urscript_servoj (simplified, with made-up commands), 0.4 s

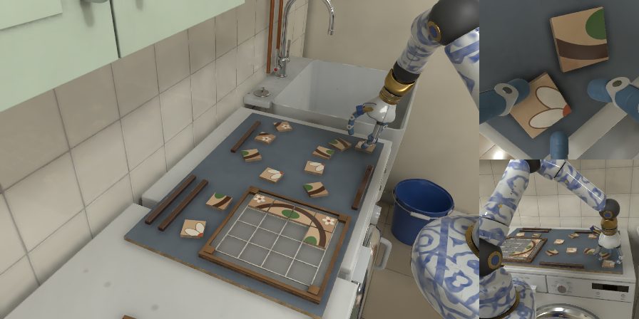R joints 14 39 -46 108 61 46 -29, 426 -347 44, 30 -4 -95, 38 -91 16, 57, tips 0 -37 146, 31 18 147, -32 19 147. Torso joints 518. Base. Camera 307 768 651, 36 -75 -55, -90 -44 2
servoj([0.2454, 0.6893, -0.8102, 1.8790, 1.0691, 0.8101, -0.5147])
rq_move(152)
set_thumb([0.000, -0.037, 0.146])
set_index([0.031, 0.018, 0.147])
set_middle([-0.032, 0.019, 0.147])
set_torso([0.518])
set_base([0.000, 0.000, 0.0000])

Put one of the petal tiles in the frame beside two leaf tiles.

servoj([0.2315, 0.7051, -0.8189, 1.8904, 1.1024, 0.7977, -0.5330])
rq_move(178)
set_thumb([0.000, -0.028, 0.146])
set_index([0.026, 0.015, 0.147])
set_middle([-0.024, 0.014, 0.147])
set_base([0.000, 0.000, -0.0002])
